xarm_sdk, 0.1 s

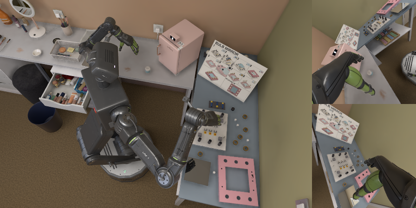R 408 -375 418, 0 0 -100, 100 0 0, 96, tips 15 -12 123, 21 106 124, 4 106 125, -13 107 122, -28 104 102. L 260 342 309, -1 0 -100, -78 63 0, 96, tips 15 12 123, 21 -106 124, 4 -106 125, -13 -107 122, -28 -104 102. Base. Camera -15 -688 1441, 21 44 -87, 91 -43 0
right.set_servo_cartesian([407.5, -374.6, 417.6, -180.0, 0.0, 90.0])
right.set_gripper_position(850)
right.move_thumb(14.9, -12.0, 123.1)
right.move_index(21.1, 105.6, 124.2)
right.move_middle(3.9, 106.3, 125.3)
right.move_ring(-12.6, 106.7, 121.6)
right.move_little(-28.1, 104.4, 102.2)
left.set_servo_cartesian([259.7, 342.2, 309.2, 179.8, -0.5, -129.1])
left.set_gripper_position(850)
left.move_thumb(15.0, 12.0, 123.1)
left.move_index(21.1, -105.7, 124.2)
left.move_middle(4.0, -106.2, 125.3)
left.move_ring(-12.6, -106.9, 121.5)
left.move_little(-28.1, -104.4, 102.2)
base.move(0.0, 0.0, 0.0)

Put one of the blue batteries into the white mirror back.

right.set_servo_cartesian([406.2, -375.4, 418.1, -180.0, 0.0, 89.9])
left.set_servo_cartesian([258.6, 341.4, 309.6, 179.7, -0.5, -129.1])
base.move(53.4, -21.2, 2.0)
